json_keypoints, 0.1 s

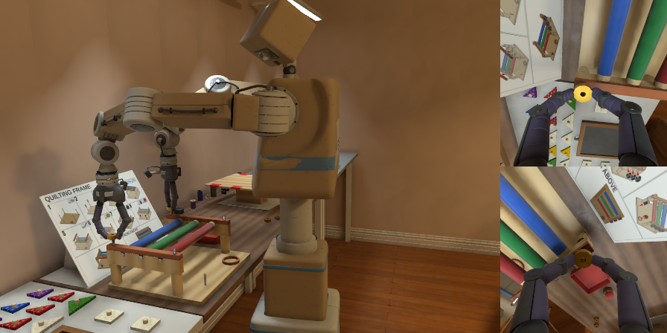R 453 -81 162, 0 0 -100, 66 -75 0, 22, tips 0 -21 145, 0 18 146. L 497 218 162, 0 0 -100, -100 -2 0, 22, tips 0 19 145, 0 -20 146. Base. Camera -154 1195 548, 24 -95 -18, -97 -24 -3
{"right": {"points": [452.6, -81.0, 282.4, 439.0, -65.0, 162.4, 466.9, -96.5, 162.4], "thumb": [0.0, -20.6, 144.9], "index": [0.0, 18.2, 145.7]}, "left": {"points": [496.7, 217.8, 282.0, 475.9, 217.8, 162.0, 517.7, 218.8, 162.0], "thumb": [0.0, 18.6, 145.3], "index": [0.0, -19.8, 146.3]}, "base": [0.0, 0.0, 0.000]}

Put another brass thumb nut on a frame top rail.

{"right": {"points": [452.8, -81.7, 278.0, 444.2, -71.2, 158.0, 462.3, -91.7, 158.0], "thumb": [0.0, 0.3, 136.0], "index": [0.0, -10.0, 132.6]}, "left": {"points": [496.9, 217.8, 277.4, 483.4, 217.9, 157.4, 510.6, 218.5, 157.4], "thumb": [0.0, -1.2, 136.5], "index": [0.0, 12.2, 130.3]}, "base": [0.1, 0.2, 0.000]}
